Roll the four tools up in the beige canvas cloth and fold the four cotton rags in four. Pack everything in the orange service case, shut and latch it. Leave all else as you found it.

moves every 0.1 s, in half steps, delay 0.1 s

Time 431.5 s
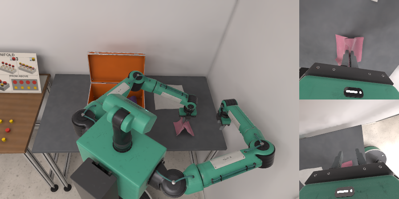C550 R638795443508600500500500400041e635710354 L586814464500600500600500502004e497735479

L494458500
L494460500
L494460500
L494458502
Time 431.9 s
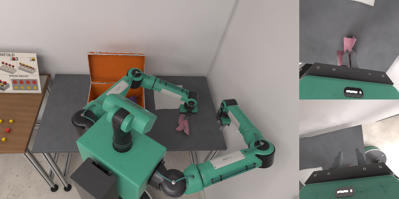C550 R638795443508600500500500400041e635710354 L585805465500600500600500502004e495731480

L490458504e492476504
L482460508
L474458513
L466456519
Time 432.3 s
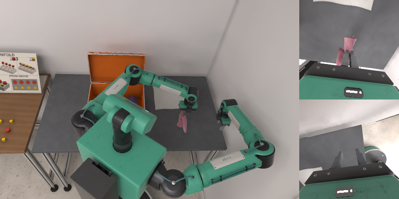C550 R638795443508600500500500400041e635710354 L583797466500600500600500502004e493726481

L457456525
L451456527
L451456529e454476521
L451458529e454476519
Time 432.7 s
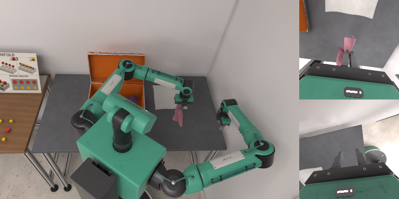C550 R638795443508600500500500400041e635710354 L574787472500600500600500502004e483721486

L451456529e454478517
L451456529e454480515
L451456529e456478513
L451456529
